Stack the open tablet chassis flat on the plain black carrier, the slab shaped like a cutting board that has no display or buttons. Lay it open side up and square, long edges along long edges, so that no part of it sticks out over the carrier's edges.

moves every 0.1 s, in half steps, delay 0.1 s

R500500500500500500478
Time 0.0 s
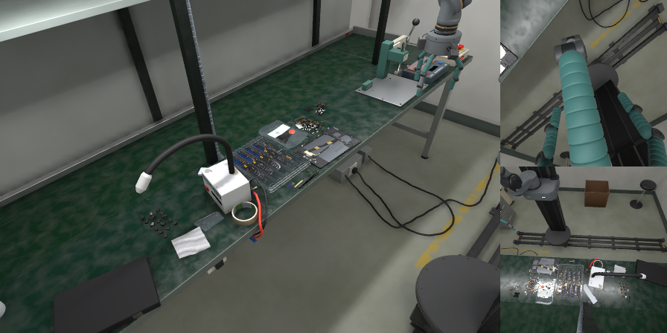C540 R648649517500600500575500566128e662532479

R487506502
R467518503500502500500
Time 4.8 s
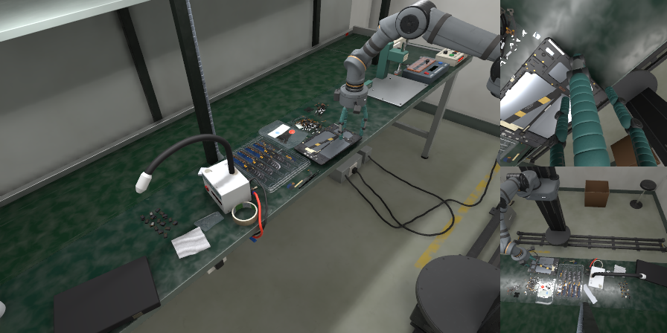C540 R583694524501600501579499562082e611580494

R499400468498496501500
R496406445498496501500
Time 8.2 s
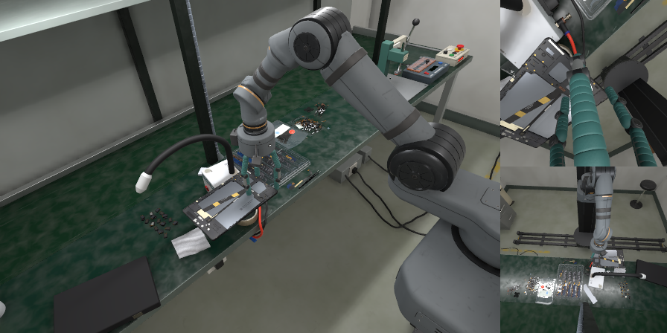C540 R488666422500600500575500566082e524553397

B499567499
B500564500
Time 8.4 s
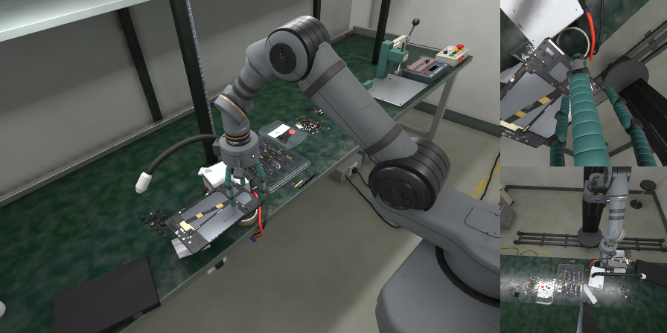C540 R477666412500600500575500566082e513553386

B500561500
B500558500
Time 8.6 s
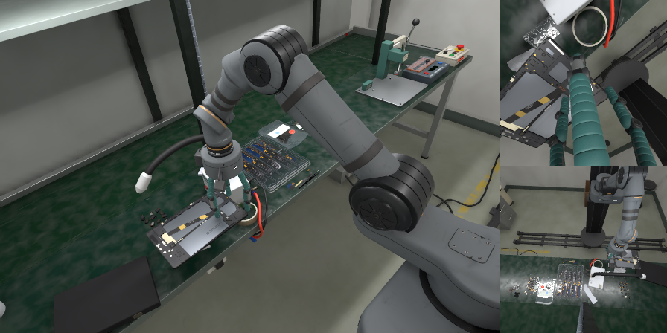C540 R466666403500600500575500566082e503553377

B500554500
B500550500
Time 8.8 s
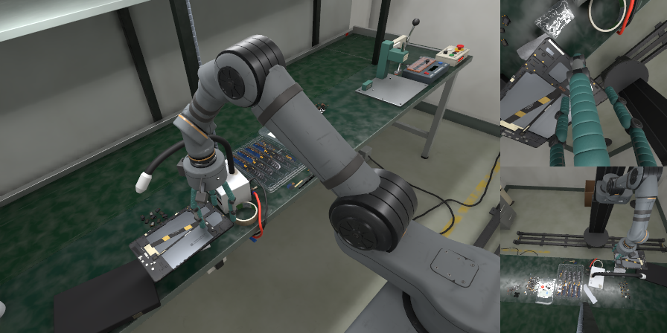C540 R457666394500600500575500566082e493553368

B500545499
B499540499
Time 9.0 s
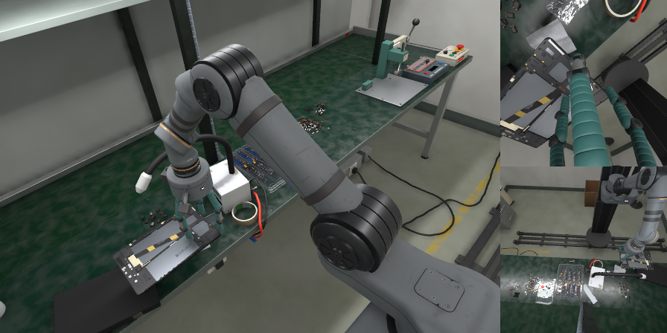C540 R449666387500600500575500566082e485553361

B499535500
B500530500
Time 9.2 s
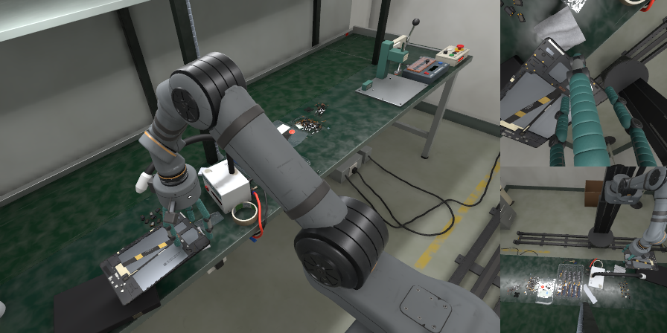C540 R443666382500600500575500566082e478553355

B500525500
B500519500
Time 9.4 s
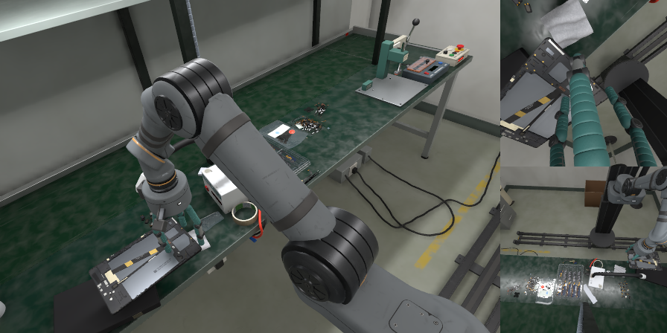C540 R438666377500600500575500566082e473553350

B500513500
B500507500
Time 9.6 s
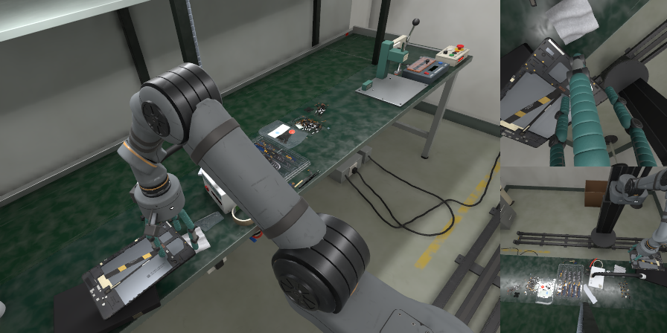C540 R435666375500600500575500566082e469553347

hold
hold
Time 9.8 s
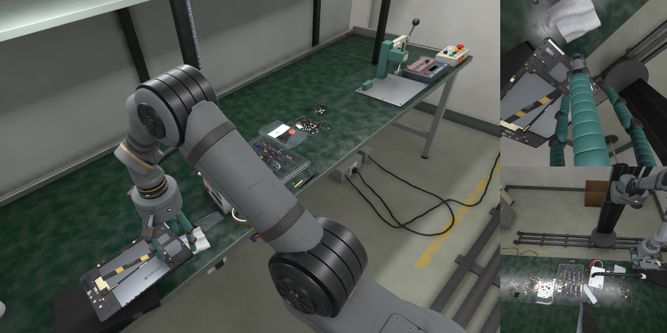C540 R435666374500600500575500566082e468553346

hold
hold
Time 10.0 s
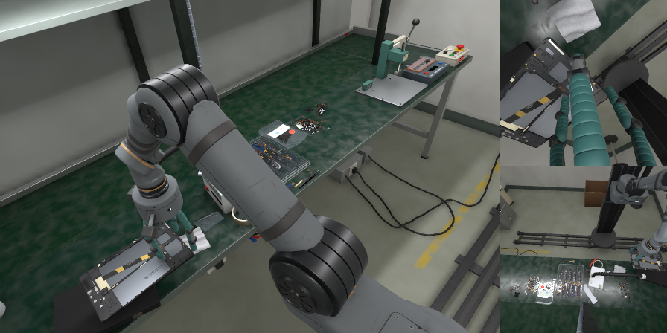C540 R435666374500600500575500566082e468553346

hold
R480508490498506501500
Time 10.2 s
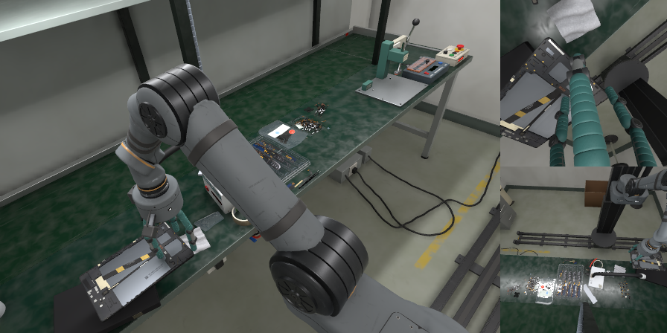C540 R435666374500600500575500566082e468553346

R455518481498512501500
R429528473500514500500
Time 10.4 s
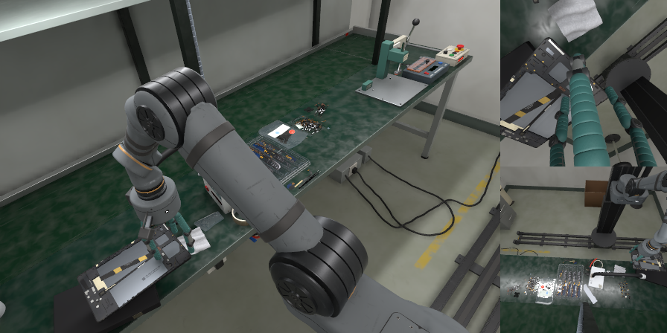C540 R432668373500600500577500563082e467554346

R416538469500514503500
R413548468500514503500
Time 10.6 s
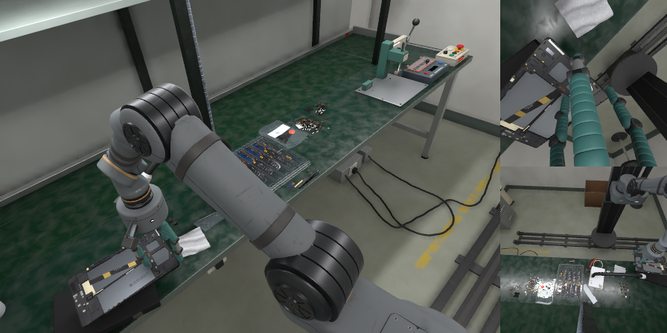C540 R424671370501600500581499559082e461558344

R421554472500514503500
R439560476501514504500
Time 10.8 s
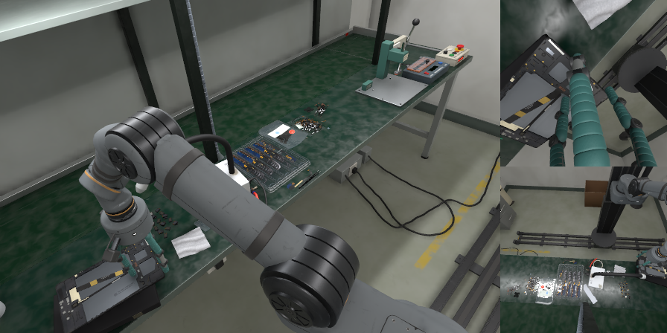C540 R414677366501600500584499554082e454565342

R458560482499514506500
R477550490499510506500
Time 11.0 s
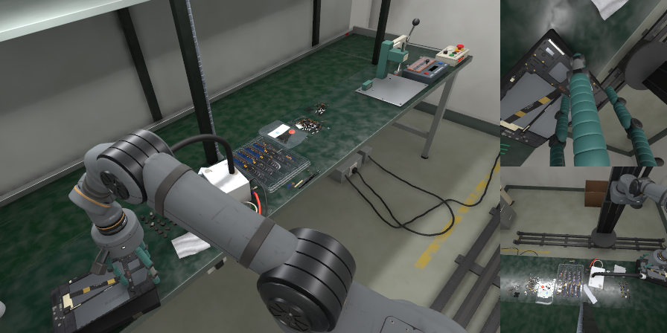C540 R408684364501600500587499549082e449573340

R490536497500506503500
R497518500500504503500
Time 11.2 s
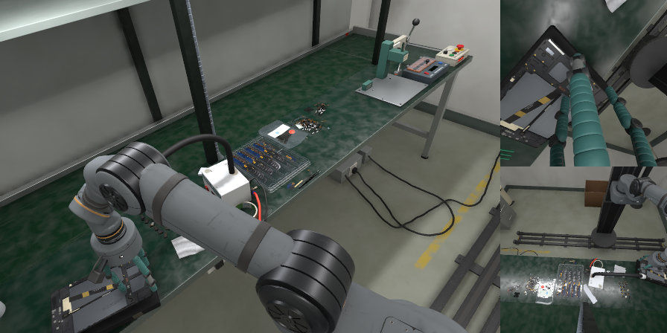C540 R407690363500600500589500546082e447579339

hold
hold
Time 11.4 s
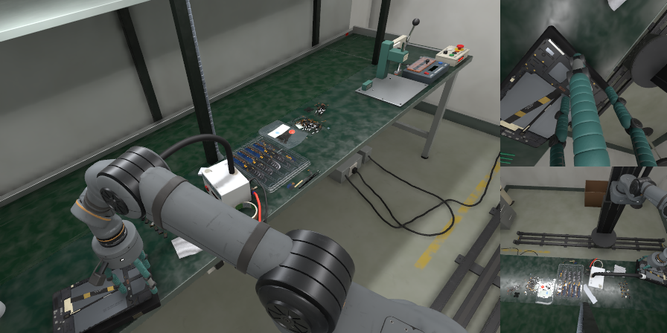C540 R406691363500600500589500545082e446581339

hold
hold
R498504501
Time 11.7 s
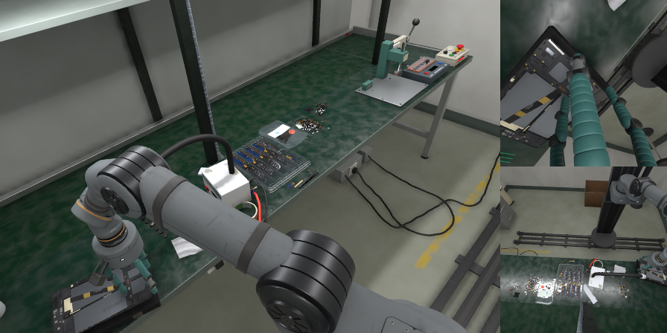C540 R406691363500600500589500545082e446580339

R498508501
R500512500
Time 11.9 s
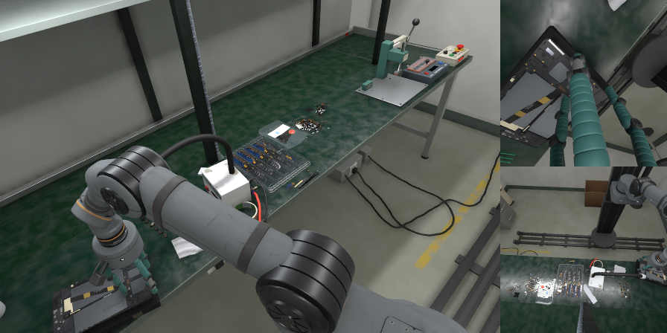C540 R406691363500600500589500545082e446581339

R500512500501500504500
R500510500
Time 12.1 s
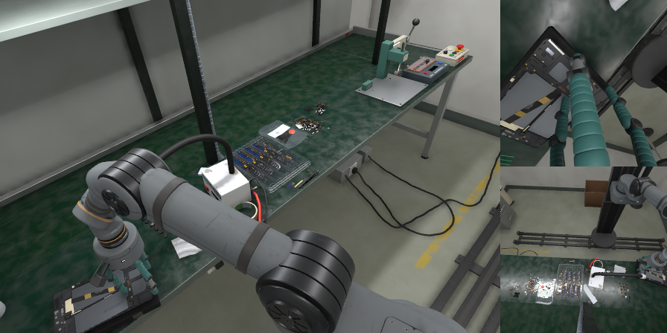C540 R406693363500600500589500545082e446582340

R498506501
R498504501
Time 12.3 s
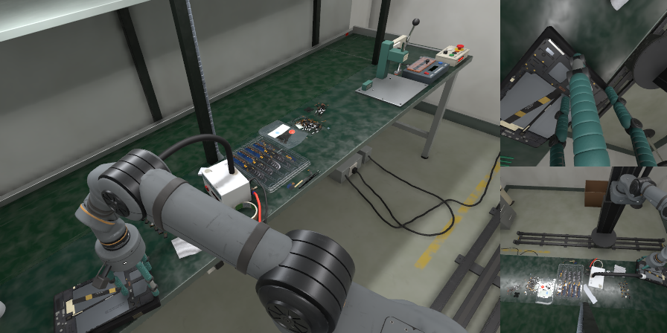C540 R406694363499600501589501545082e446582340

hold
R499500498
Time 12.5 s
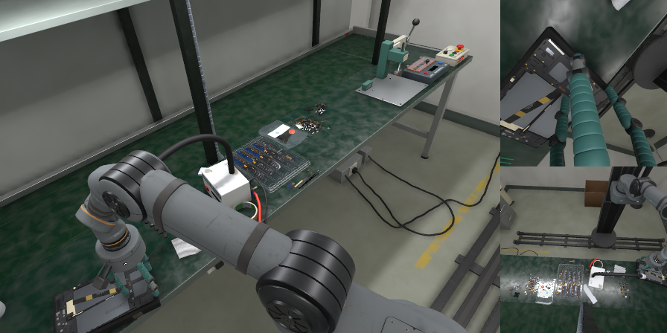C540 R406695363499600500589500545082e446583340

hold
hold
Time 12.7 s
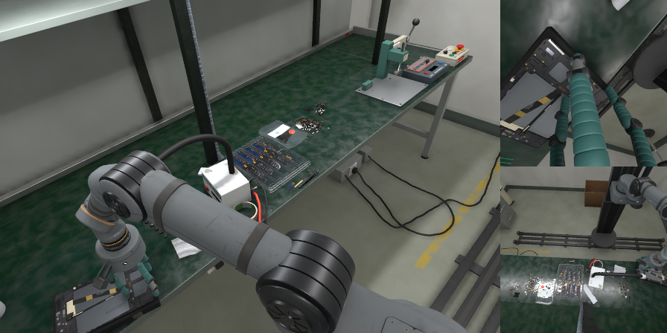C540 R406695363499600500589500545082e446583340

hold
R498502501502500499513
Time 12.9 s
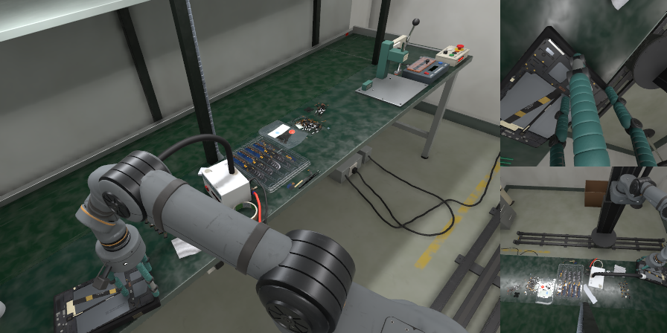C540 R406695363499600500589500545082e446583340

hold
hold
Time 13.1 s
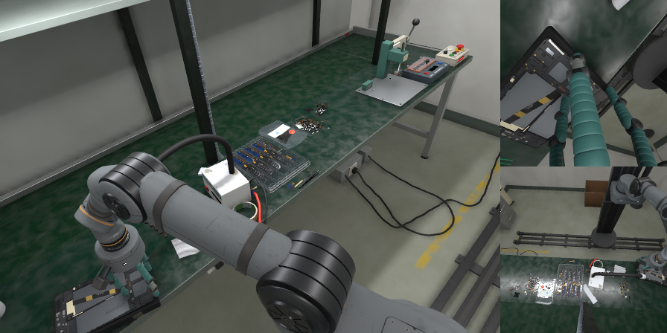C540 R406695363500600501589499545087e445584339

hold
hold
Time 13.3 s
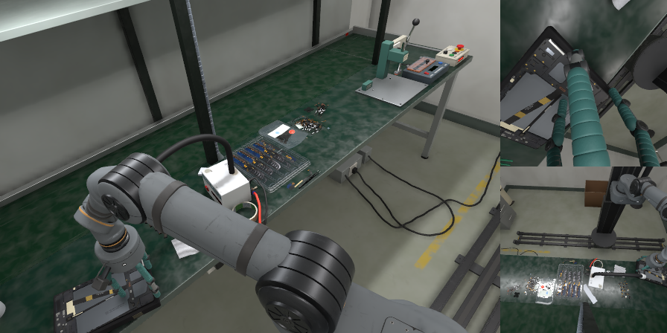C540 R406695363500600501589500545095e445584339

hold
R500494500500500500533
R500480500
